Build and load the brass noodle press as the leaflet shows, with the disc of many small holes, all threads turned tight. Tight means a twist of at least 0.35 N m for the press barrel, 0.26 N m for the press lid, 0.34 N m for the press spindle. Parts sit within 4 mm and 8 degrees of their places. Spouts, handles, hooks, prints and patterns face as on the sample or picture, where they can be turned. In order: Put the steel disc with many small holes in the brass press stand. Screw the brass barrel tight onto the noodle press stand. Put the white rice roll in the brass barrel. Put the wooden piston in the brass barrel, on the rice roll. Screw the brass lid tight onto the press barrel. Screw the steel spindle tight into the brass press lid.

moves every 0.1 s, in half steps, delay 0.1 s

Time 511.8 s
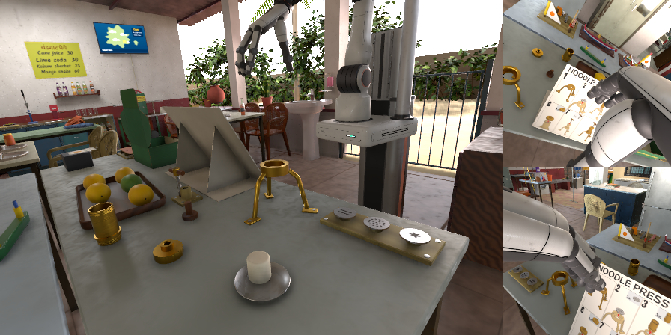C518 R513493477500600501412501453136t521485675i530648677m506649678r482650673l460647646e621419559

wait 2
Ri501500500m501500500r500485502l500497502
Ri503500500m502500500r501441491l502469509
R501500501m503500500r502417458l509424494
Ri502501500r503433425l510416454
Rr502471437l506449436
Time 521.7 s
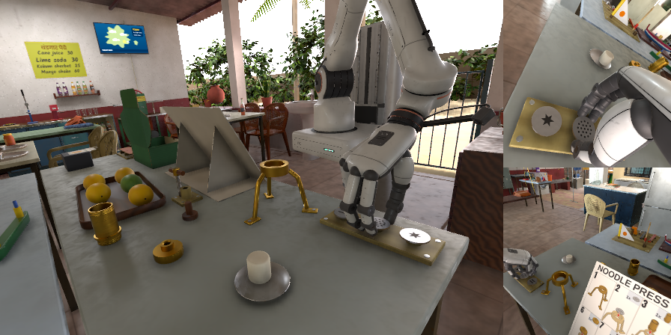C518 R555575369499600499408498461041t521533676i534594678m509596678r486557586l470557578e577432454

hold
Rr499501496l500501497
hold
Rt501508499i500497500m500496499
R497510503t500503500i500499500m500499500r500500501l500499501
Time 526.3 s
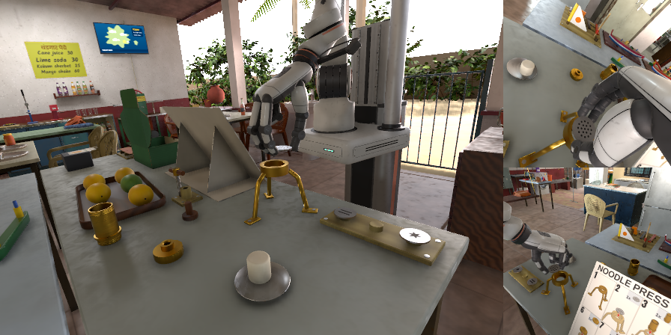C518 R511541404497600498408496461041t520533676i534594678m509596678r486561580l469560572e572418501

R486518512
R496506504
hold
R500498500501500501500
hold
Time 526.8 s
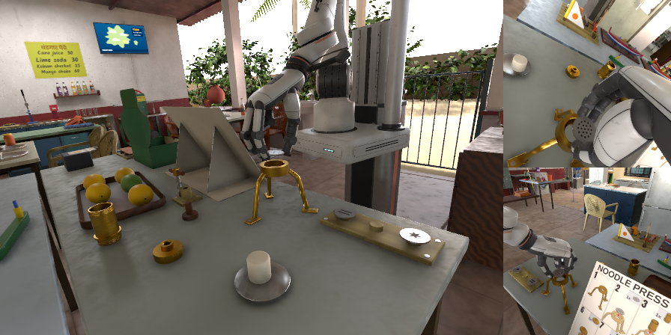C518 R508543406496600498408495461041t520533677i534594678m509596678r486561580l469560572e572418500

hold
R497504500500500497500
R494510497501500496500
R494514495501500496500
R496512496500500494500
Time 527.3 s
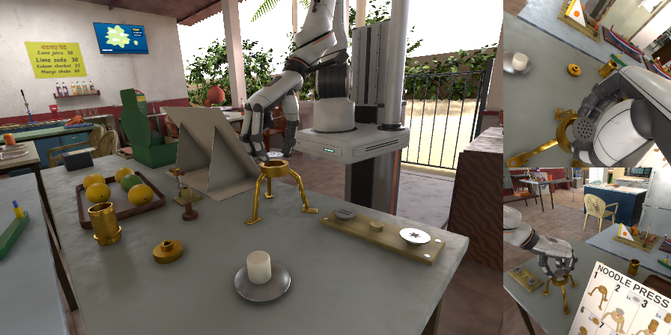C518 R507545405498600500408498461041t520533677i534594678m509596678r486561580l469560572e571418498

R497506500
hold
R501498501500500500500t499509498
hold
hold
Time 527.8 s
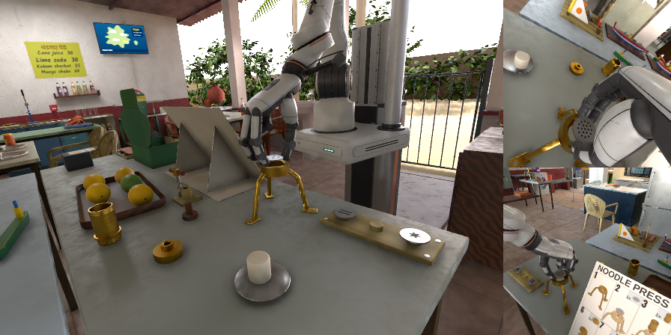C518 R507546405500600500408500461041t519533676i534594678m509596678r486561580l469560572e570418496

hold
hold
R500500503
hold
R500500503t502509498
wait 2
R500498503t500505499i500498499m500498499
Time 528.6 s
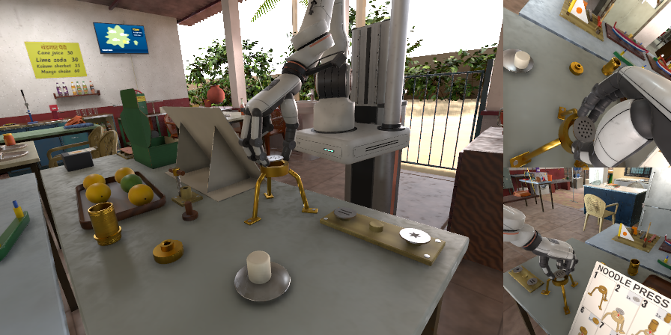C518 R507547405500600500408500461041t520533676i534594678m509597678r486561580l469560572e570418496

R500496503t499500500i500499500m500500501
Rt499499500i500501500m500501500
R499496501t500499500i500502500m500502500
R499496501t500498500i500503500m500502499
R499492501t500497500i500503500m500503500
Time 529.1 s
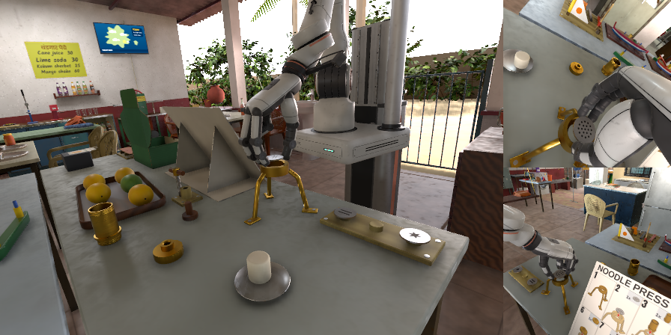C518 R507546405500600500408500461045t519531676i534595678m509598678r486561580l469560572e570418496

R494482500500502500500t501492500i500511500m500509500r500499502l501498505
R480472498500504500500t502488500i500516500m500513500r500497509l500498504
R443470490500510500500t502492501m500511500r500499507l501497508
R406476483500516500500r500499504l501499505
R382488477501522499500t501500500r500500503l500500504
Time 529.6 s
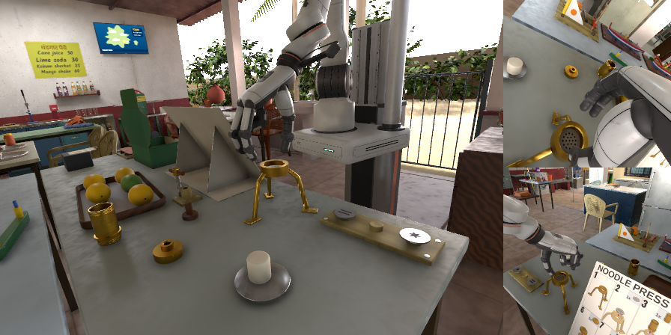C518 R501541404500600500407500464071t520519676i534611678m509612678r486558587l469557577e570418496

R373498477500524500500r500500503l500500502
R372506476500526503500r500500503l501500502
R373510477500528503500r500500503l501500502
R372514476500530503500l501500502
R373516477499530504500r500499502
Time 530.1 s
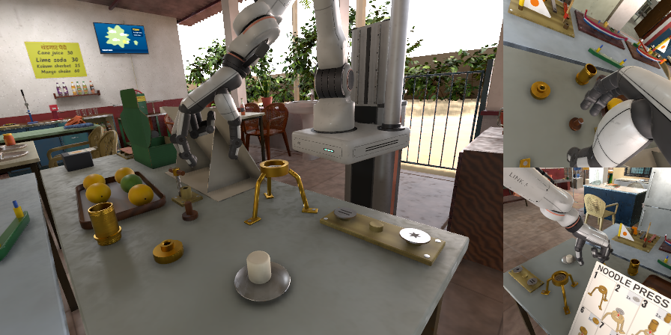C518 R465541396502600501401502489072t521520676i534613678m509613678r486558592l469556583e549426472

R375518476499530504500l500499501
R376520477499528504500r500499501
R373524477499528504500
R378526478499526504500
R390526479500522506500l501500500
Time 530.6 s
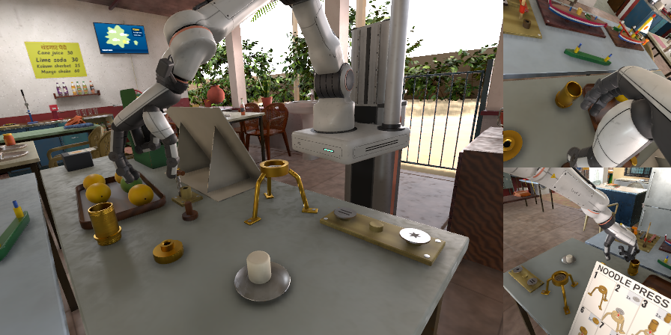C518 R430547388502600500401502516072t521519676i534613678m509613678r486557593l469555584e527446455

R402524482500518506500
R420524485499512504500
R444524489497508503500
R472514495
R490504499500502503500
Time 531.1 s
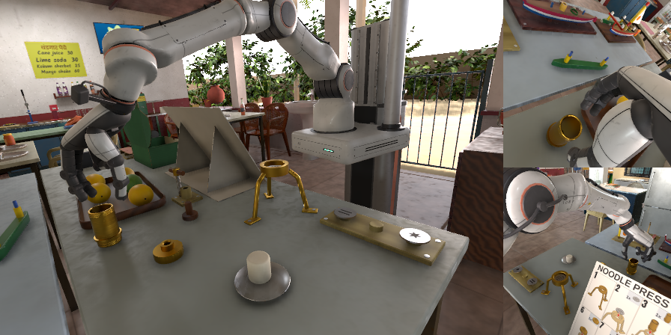C518 R409554383502600500404502529072t521520676i534613678m509613678r486557593l470555584e515465447

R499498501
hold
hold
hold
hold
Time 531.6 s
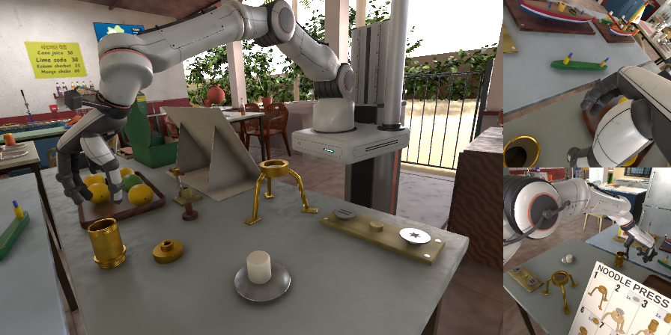C518 R408555383501600500404500529072t521519676i534613678m509613678r486557593l470555584e515466447

R505484494499498501500
R512472481499494501500
R527472457500490500500
R540484436500484500500
R547498424499482501500
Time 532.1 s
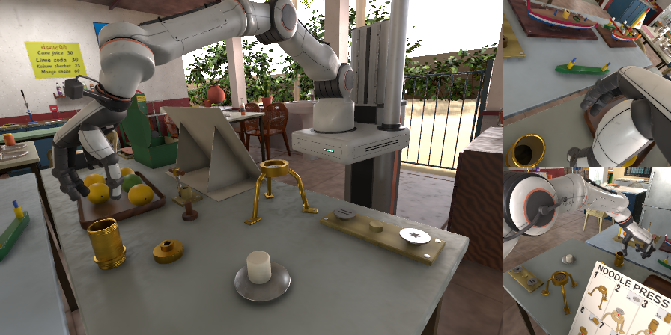C518 R411550378500600500403500525072t521520676i534613678m509613678r486557593l470555584e517465446

R544506426499482501500
R532516448500488500500
R520520470500494500500
R507512490497496500500
R503502500497498500500
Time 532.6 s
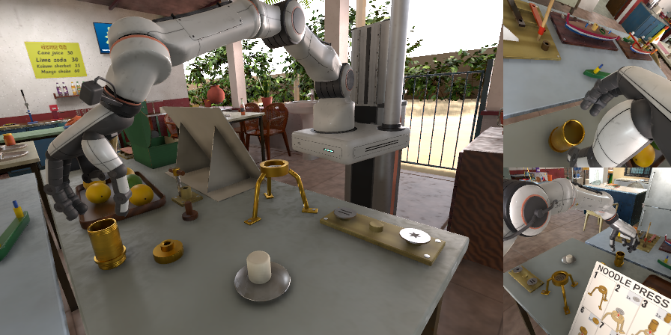C518 R420553362499600501401499513072t521519676i534613678m509613678r486557593l470555584e520468440

hold
hold
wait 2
R500496503
R500494503
hold
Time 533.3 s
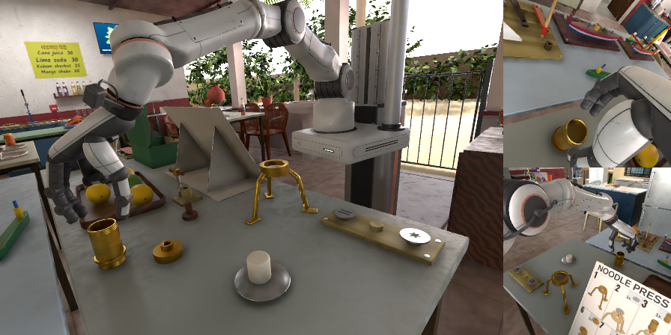C518 R421554361499600500401499512072t521519676i534613678m509613678r486557593l470555584e521468440

hold
hold
R499512501t500505500i500495500m500495500
R499526501
R499536501t500505500i500495500m500495500
R500532503t500504500i500495500m500495500
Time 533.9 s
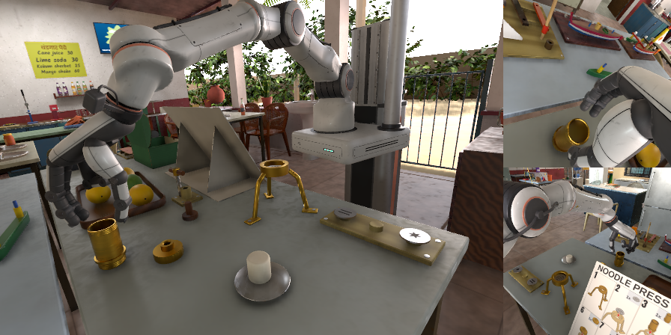C518 R420557361499600500401500512065t522523676i534609678m509609678r486557593l470555584e520469440

R500524503i500495500m500495500
R500516503500500500500t500503500i500495500m500495500
R503508503t500504500i500495500m500495500
Ri500495500m500495500
Rt500504500i500495500m500495500
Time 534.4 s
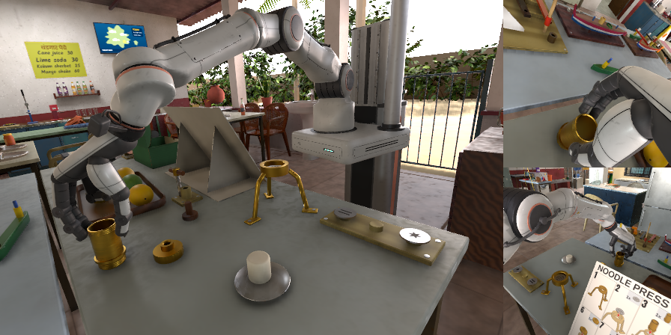C518 R420563361500600500401500512052t522528676i534602678m509602678r486557593l470555584e519472439

Rt500504500i500495500m500495500
R500498503t499504500i500495500m500499500
Rt500501500i499500500m500499499
Rt501514497i499494498m500492497r500500498l500500498
Rt502529493i498487496m499485495r500500496l501500496
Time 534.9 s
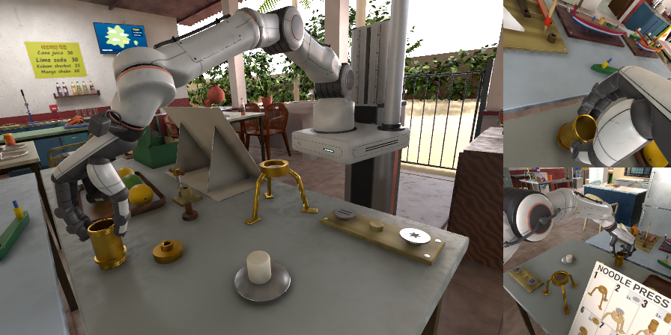C518 R420563361500600500401500512045t521531677i534597678m509598678r486557593l470555584e519472439

Rt503538489i498482495m499481493r500500496
Rr500500496l501501496
R500494503t503537488i497481495m500480493r500500496l501501496
R504484504500502500500r500501496
R510468507500506500500m499480493r500501496l500501497
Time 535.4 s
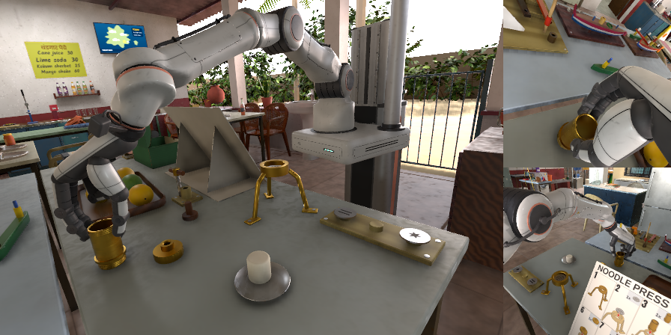C518 R420563361500600500401500512041t522534676i534595678m509597678r486557587l470556578e519472439

R527448515500512500500r500501496l500501497
R547434525499518499500
R572428537500526500500r499501497l500501497
R588430547501534499500
R599436549501540499500r499502498l500501498
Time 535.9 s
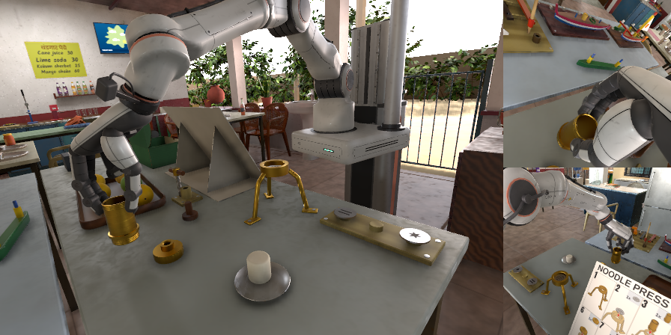C518 R430551366500600499403500526040t522534676i533595678m508597678r486558582l470558574e526459442

R601442551503542497500
R602446552503544497500
R604448553503546497500t502537488r500502499
R604452553503548494500
R606454553503548494500
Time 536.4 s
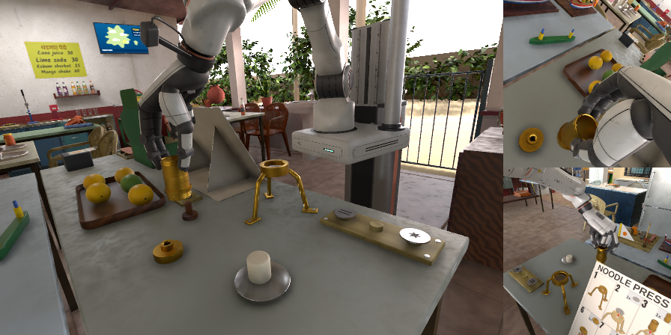C518 R457536380498600498421500561040t522534676i533595678m508597678r486560580l469559572e540442449

R608458555504546496500
R608462555503544497500
R608468555501544496500
R609474556503540494500
R606486556504536496500
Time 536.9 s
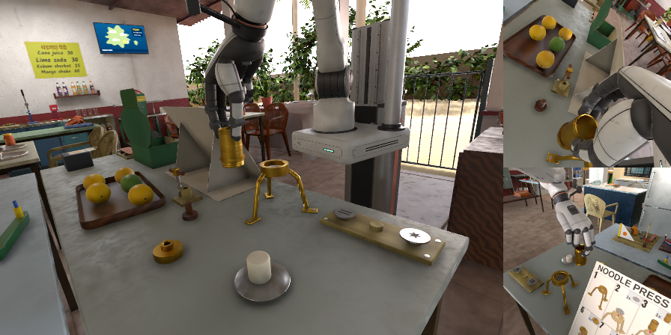C518 R486526394498600498454501589040t522534676i533595678m508597678r486561579l469559572e551432458

R596500549504530496500
R568516533503522494500
R537524521501514496500
R514518511
R504504504
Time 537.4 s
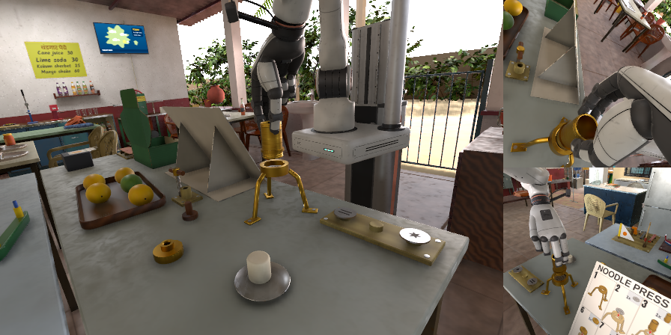C518 R507528405499600499477501597040t522534676i533595678m508597678r486561579l469559572e557427464

R501496501501500499500
hold
R502498504
R499502507
R496508507501500499500
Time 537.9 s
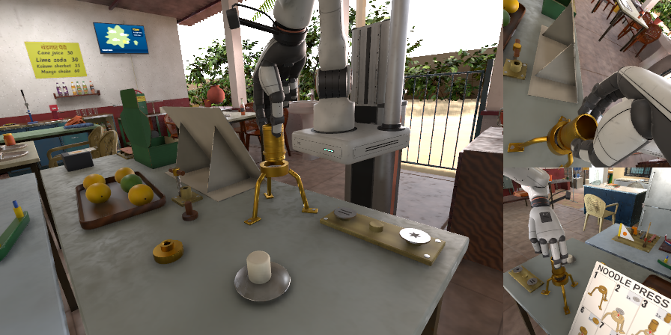C518 R507529405500600500477500597040t522534676i533595678m508597678r486561579l469559572e557428464

R497510506
R499508504
R500506503
R500506503499502501500
R502502504500516500500
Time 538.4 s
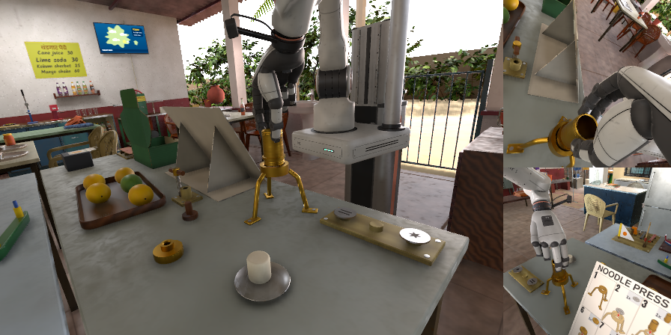C518 R506532406501600501477499597040t522534676i533595678m508597678r486561579l469559572e556428462

R502500504500532500500
R502500504500552500500
R502500504499566499500
R500500506499572499500
R502500504499570499500
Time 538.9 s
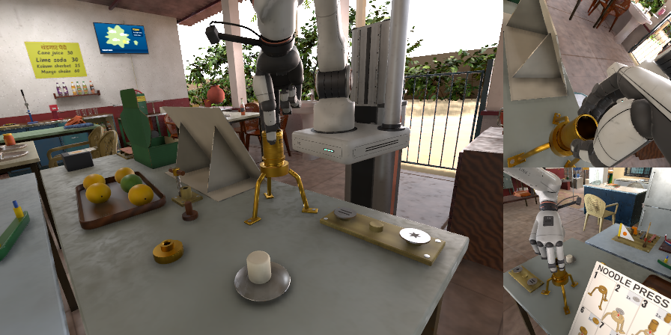C518 R507532406500600501514499599040t521534676i533595678m508596678r486561579l469559572e551432458

R502498504499542499500
R502498504499514499500
hold
hold
R495494528500496500500t501520496i499491498m500490497
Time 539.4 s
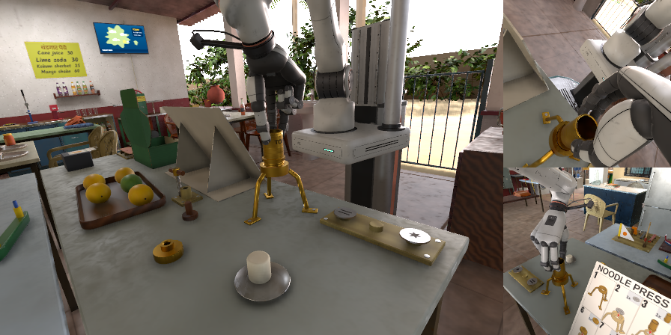C518 R507532406500600501545499589040t521533676i533594678m508596678r486561579l469559572e546434457

R490490554499494501500t501500500i500499500m500499500
R491490568499492501500t502502500i501504501m500503501
R501494566500492500500t504508499i501508501m500507501
R519496550500492500500t497508498i500505500m500505500
R534496537500490500500t495505499i500504500m500504500
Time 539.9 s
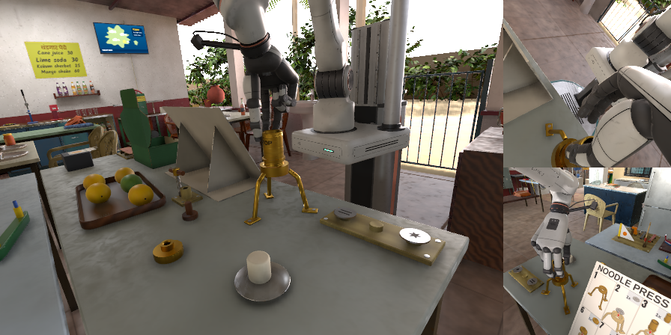C518 R504531417500600500541500591050t526524678i534595678m508596678r486561579l469559572e549429465

R546496521500490500500t494498499i500509500m500508500r500497504l500500503
R550498503500490500500t492494500i500510500m501508500r500496505l500498504
R546500480501490499500t490492500r500499507l501497508
R533502462501488499500t489488501r500499505l501499504
R510502452500488500500t492485501l501500502
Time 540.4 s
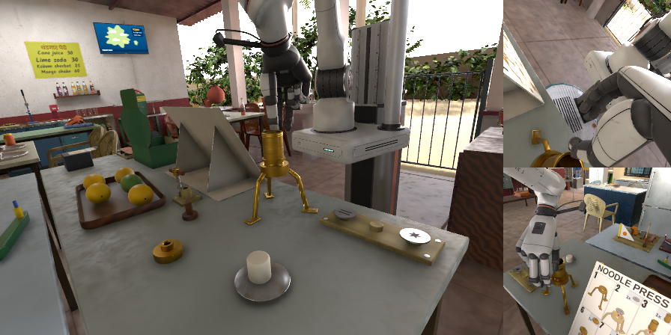C518 R515531421500600499535501594050t524535675i533606678m509606678r486558585l469557577e555425471

R490502452500490500500t498483501r500500503l500500502
R472502463500492500500t503485501r500500503
R460502479499492499500t505490501r500500503l500500502
R456500494499492499500t507495501r500500503l501500502
R456500506500492500500t508500501r500500503l501500502
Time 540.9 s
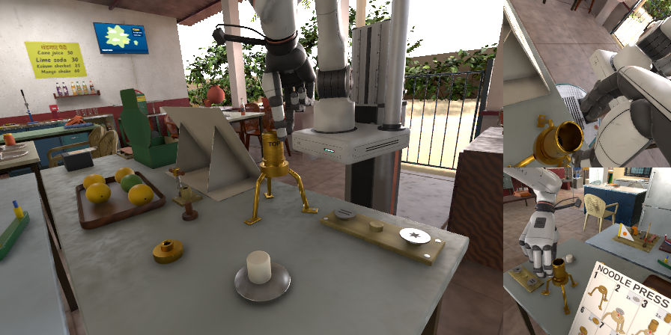C518 R512532411500600500526500596068t514518676i533607678m509607678r486558591l469556581e553429463

R461500518499492501500t509504501l501500502
R467502532499492501500t508508501l500499502
R479502543500492503500t506511500
R494500547501492501500t503513500
R516500548501492501500t500514499
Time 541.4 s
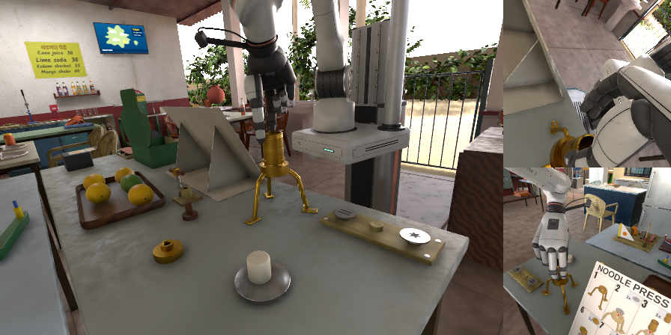C518 R503532415500600499519501598071t525514677i533607678m509607678r486557594l469555584e551428465

R532502539501490501500t497513499l501500500
R546502521501490499500t493510499
R551500501501490499500t490504500
R542500479503490500500t490498500
R531502464501490499500t491493501
